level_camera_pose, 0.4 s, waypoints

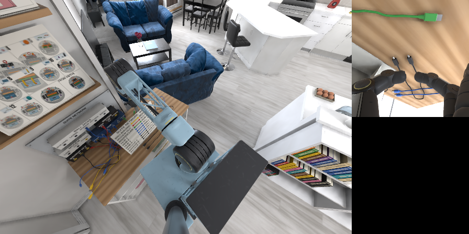R -360 987 732, 31 95 -2, -8 4 100, 16, tips 0 -21 158, 30 123 158, 0 18 160, -30 125 156. Base. Camera 1899, 0 84 54, 100 0 0
R410747433531595498492504600016t500500500i500500500m500500500r500500500 B500500500

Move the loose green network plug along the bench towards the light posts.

R407750432524596486551500586016i500502498
